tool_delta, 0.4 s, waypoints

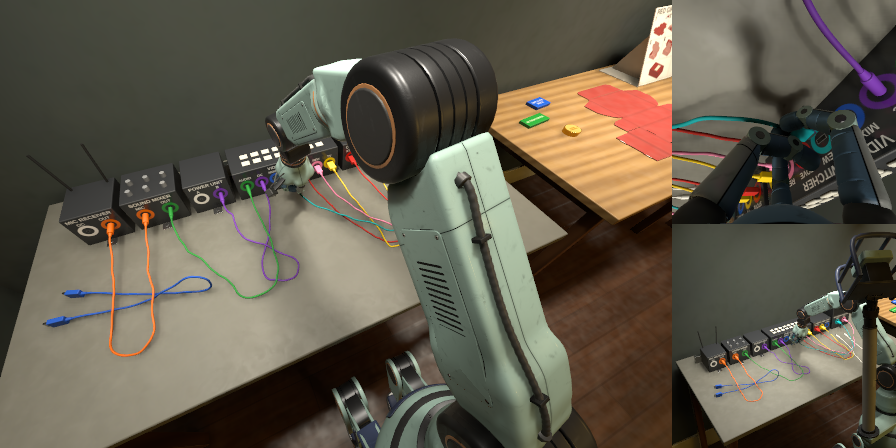R -110 547 547, -8 96 27, -44 -28 85, 14, tips 0 29 103, 8 -1 130, -8 -2 129. Base. Camera 589, 0 79 61, 100 0 0

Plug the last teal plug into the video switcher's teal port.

R503511499500505503498t500500499i486498490m514500490 B500500500
